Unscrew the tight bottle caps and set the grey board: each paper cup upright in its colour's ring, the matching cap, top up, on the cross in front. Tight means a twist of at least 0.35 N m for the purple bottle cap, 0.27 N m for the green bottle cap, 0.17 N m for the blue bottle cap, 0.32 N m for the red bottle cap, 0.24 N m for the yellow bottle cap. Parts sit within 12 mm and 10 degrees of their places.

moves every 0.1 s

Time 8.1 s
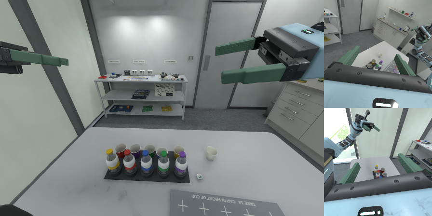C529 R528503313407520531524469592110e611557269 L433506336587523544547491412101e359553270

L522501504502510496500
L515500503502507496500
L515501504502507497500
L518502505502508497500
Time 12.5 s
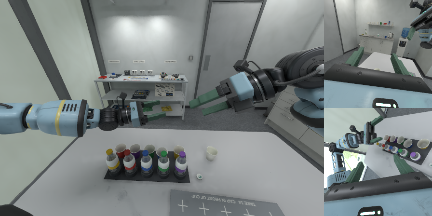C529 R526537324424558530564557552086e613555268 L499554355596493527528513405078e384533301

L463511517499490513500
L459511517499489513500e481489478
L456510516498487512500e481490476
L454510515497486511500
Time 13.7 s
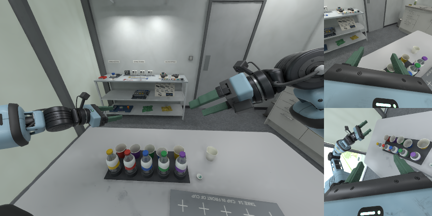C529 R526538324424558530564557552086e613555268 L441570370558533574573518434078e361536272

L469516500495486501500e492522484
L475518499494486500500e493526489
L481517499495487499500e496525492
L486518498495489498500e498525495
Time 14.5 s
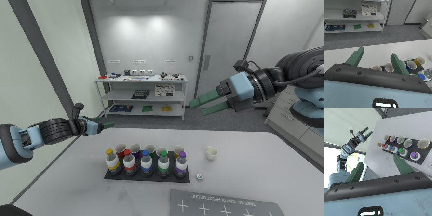C529 R526537324424558530564557552086e613555268 L428583370532543585592507461078e358557267

L510508500497493498500e507520510
L512506500498494498500e508519511
L514504500499495498500e508517511
L515503500499496498500e509516512
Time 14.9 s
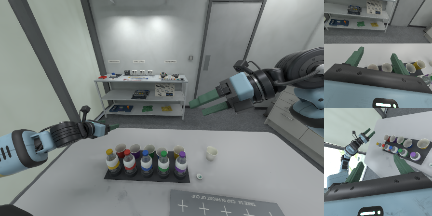C529 R526537324424558530564557552086e613555268 L433586370525544586595503470078e361566271

L517501500499497498500e510514513
L517499500500497499500e510511513
L516497500500497499500e510509513
L515498499500498499500e509508512
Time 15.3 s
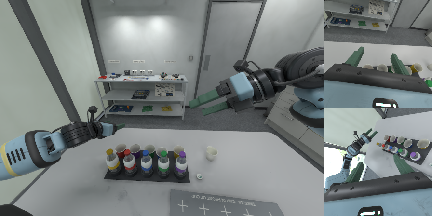C529 R526537324424558530564557552086e613555268 L440586370522544587597501475078e366571277

L514497499501498499500e508506511
L512496500e508504510
L511495500501499500500e507503509
L509497499501499500500e507503508
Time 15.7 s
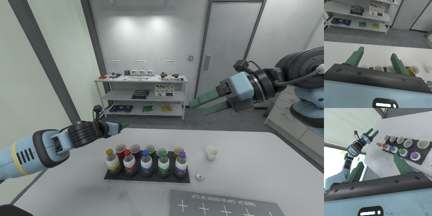C529 R526537324424558530564557552086e613555268 L445584370520543588597500477078e369573281

L508497499e505502507
L506498500e504501505
L503498500e503500503
L501499500e501500501
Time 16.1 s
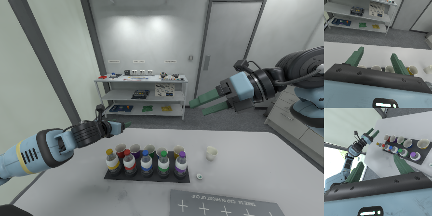C529 R526537324424558530564557552086e613555268 L447583369520542588597500478078e371574283

Le501500501
hold
hold
R500509503493505499497 L511504494501499499500
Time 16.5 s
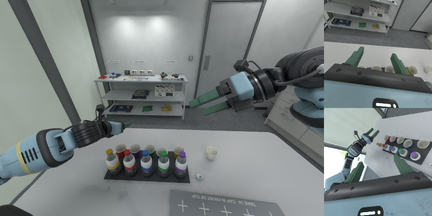C529 R526537324424558530564557551086e613555268 L448583369520542588598500478078e371574283

R499519506485512499491 L523509486502499499500
R499530510478519498500 L536514479503500499500
R499537512473525498494 L544516475504500500500
R499541513471530497500 L549518472504500500500
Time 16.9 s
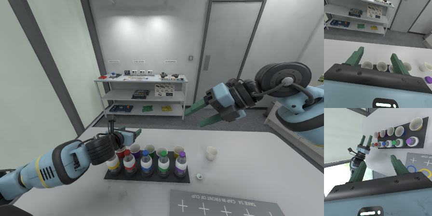C529 R526551328435570529575566507071e611554269 L464589359520538590598500478078e380585287

R499542514472532497494 L550518470504500499500
R499542514474534497500 L550518470505500499500
R500542513475535496494 L550519470505500499500
R500541513477536496500 L549521471504500499500
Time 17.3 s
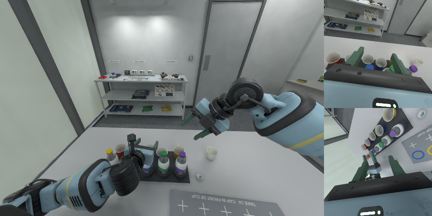C529 R525569334453584527565553446059e606554273 L485597347520532593598500479078e399601290

R499541513479537496495 L548523472504500499497
R499540512480537495500 L546526472505501499497
R500538512481537494496 L545529473505501499500
R500537511483538493500 L542534475505500499500
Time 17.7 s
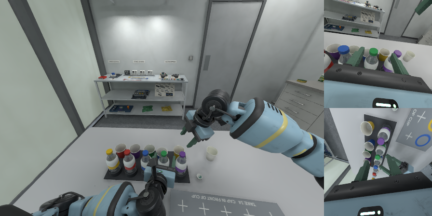C529 R525587340474594521526528407050e597555278 L505609335521525595598500479075e417614286

R500536510484537492500 L539537476505500499500
R500533509484535490500 L535541479504500499500
R500529507485533489500 L529542482504501499500
R500521505488526490500 L521535487503501499500
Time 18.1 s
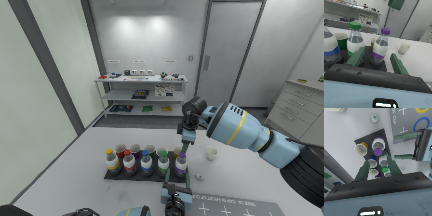C529 R525600343495600506478505403050e583556284 L519627327521519596598500479075e430621277

R501515503491518492497 L513526491502500499500
R501507501495510496497 L506514496
hold
L500500501500501500500
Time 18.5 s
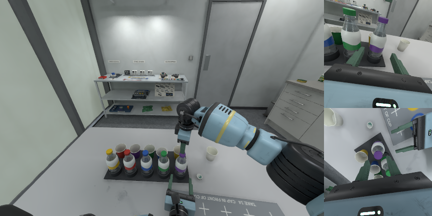C529 R525603344500600500466500406047e576556286 L522632325521517596598499479075e433623274

hold
hold
hold
hold
R500505500 L502501511
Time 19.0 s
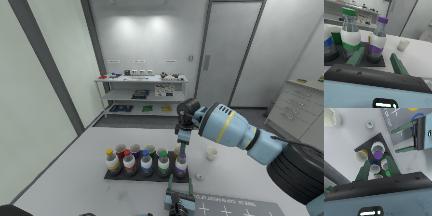C529 R525603344500600500466500406047e576556286 L522632326521517596598499478075e433623275

R500511500 L504503523e505493512
R501516500 L506505531
R501518500 L507505533500500501497
R501518499 L506505530
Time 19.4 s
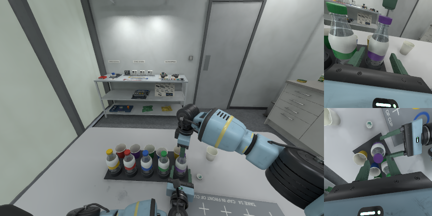C529 R526611344500600500466500406047e576559286 L524634339521517596598500479072e436620280

R500515500 L505504527
R500512500 L504505523
R499510500 L504504519500500500483
R500505500 L503501511
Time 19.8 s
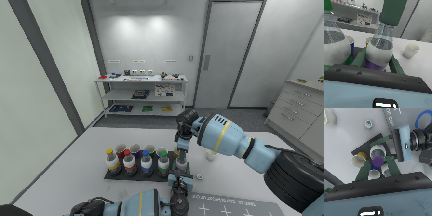C529 R526615344500600500466500406047e576562285 L526636348521517596598500479059e439618283

R500501500
L500500500
L500501500500500500494
hold
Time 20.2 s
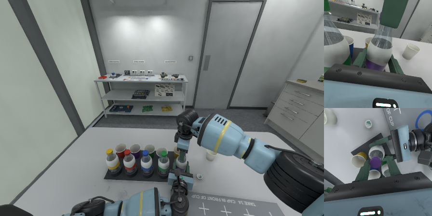C529 R526615344500600500466500406047e576562286 L526636349521517596598500479055e439618284

R500500500500500500460 L500500500500500500492
R500500500500500500460
R499500499500500500462
hold
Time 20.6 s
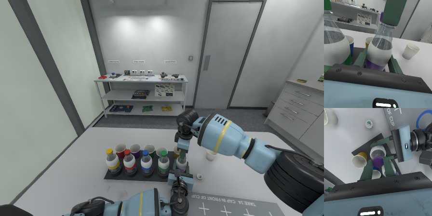C529 R526615344500600500466501406029e576562285 L526636348521517596598500479053e439618283

R499500499500497500500 L500500502
R499500499499485500500
R499500499499471501500
R499500499499456501500
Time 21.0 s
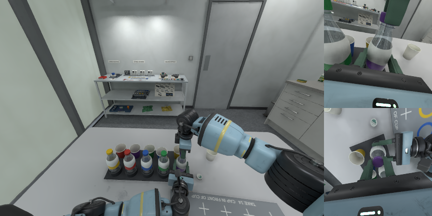C529 R526615344500600501492501400029e576562286 L526636348519517597598500481053e440618283

R499500498499445500500
R498500498499441500500
R498500498498441501500
R499500498498442501500
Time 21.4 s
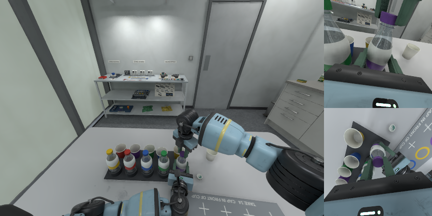C529 R526615344500600501570501428029e577560286 L526636348521517596598500479053e439618283

R499500498498443501500
R499500498498442500500
R499500498498442500500
R499500498498442500500
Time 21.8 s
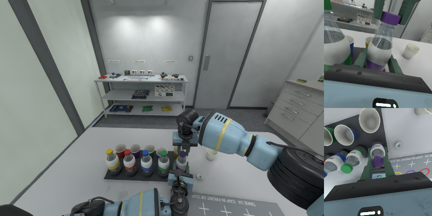C529 R526615344500600501600500504029e577559286 L526636348521517596598500479053e439618283

R499500498498443500500
R499500498498442500500
R499500498498442501500
R499500498498442501500
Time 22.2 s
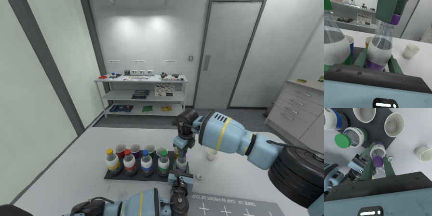C529 R526615344500600501571499571029e577558286 L526636348521517596598500479053e439618283

R499500498498443500500
R499500497498442500500 L500500502500500500500
R499500497498442500500
R500500497497442500500
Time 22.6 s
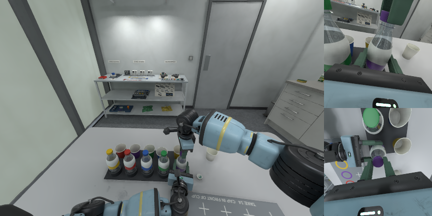C529 R526615344501600502484498599029e577557286 L526636348521517596598499479053e439618283

R500500498497442500500
R499500498497442500500
R500500497497443500500
R500500497498443500500
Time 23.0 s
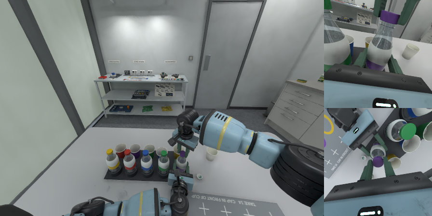C529 R526615344500600502421499562029e577556286 L526636348521517596598499479053e439618283

R500500498498442500500
R500500498498442499500
R500500498498444499500
R500500498498452499500
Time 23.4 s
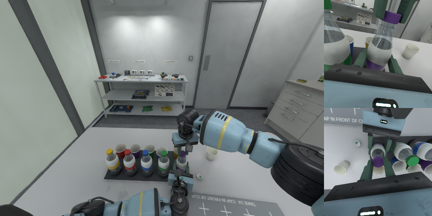C529 R526615344499600501403500474029e577556286 L526636348521517596598499479053e439618283

R500500498499462499511
R499500498499478499500
L500500502
R500500500
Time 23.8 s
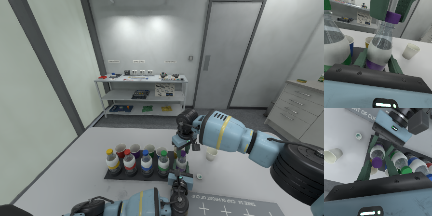C529 R526615344500600500414500450040e577555286 L526636349521517596598500479053e439618284

R501500500499502500500
R500500500500514500500
R500500500500529500500
R500501500500544500500
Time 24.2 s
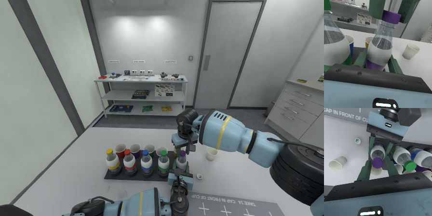C529 R526615344500600500403500477040e577555286 L526636349521517596598500479053e439618284

R500500500500554500500
R500500500501558499500
R500500500500558499500
R500500500500558500500
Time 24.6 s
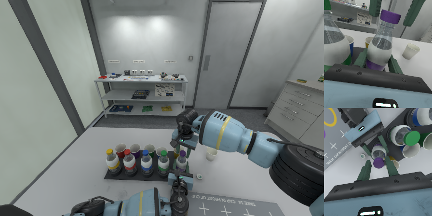C529 R526615344500600500419500558040e577556286 L526636349521517596598500479053e439618284

R500500500501559500500
R500501500501559499500
R500501500500559499500
R500500500500558500500
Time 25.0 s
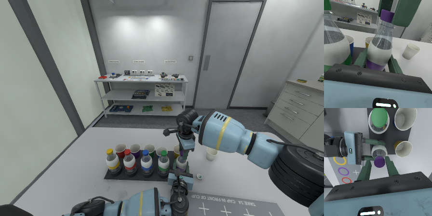C529 R526615344501600500482500598040e577557286 L526636349521517596598500479053e439618284

R500500500500558500500
R500500500500559500500
R500500500501559499500
R500500501501558499500
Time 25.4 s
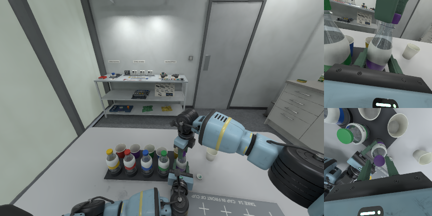C529 R526615344500600500572500570040e577558286 L526636349521517596598500479053e439618284

R500500501500558500500
R500500500500559500500
R500500500500559499500
R500500500500558499500
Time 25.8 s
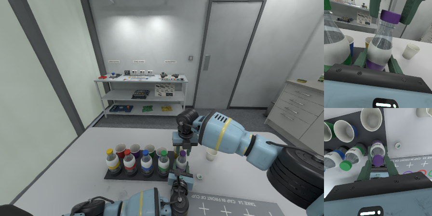C529 R526615344500600500599500490040e577559286 L526636349521517596598500479053e439618284

R500500500500558499500
R500500500501558500500
R499500500501559500500
R500500500500559499500
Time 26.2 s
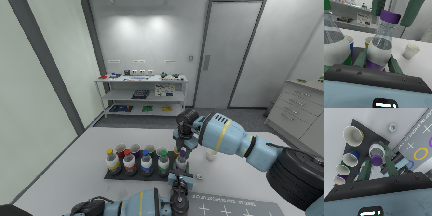C529 R526615344500600500556500417040e577560286 L526636349521517596598500479053e439618284

R500500500500559499500
R500500500500558500500
R500500500500557500500
R500500500500549499500
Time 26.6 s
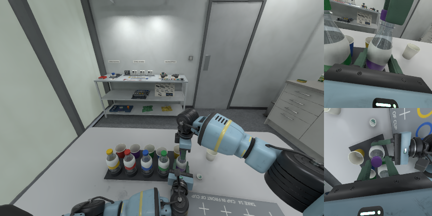C529 R526615344500600500484500401040e576562286 L526636349521517596598500479053e439618284

R500500500500538499500
R500500500500521500500
R500500500500507500500
hold
